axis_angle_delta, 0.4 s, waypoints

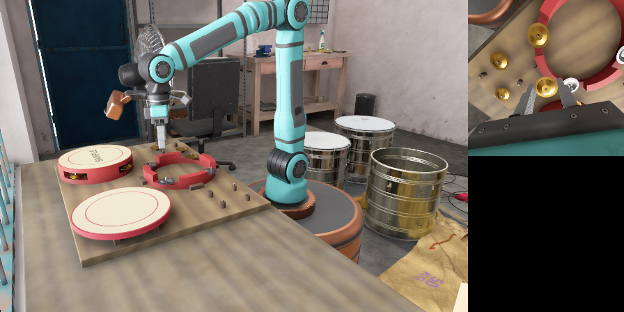R 618 65 91, 0 -1 -100, 36 93 -1, 42. Camera 931 1053 424, -47 -81 -35, -87 50 0

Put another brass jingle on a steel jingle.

position: 4.0 12.8 -0.1; rotation: 1.00 -0.06 -0.02 0.3; gripper: 4.0
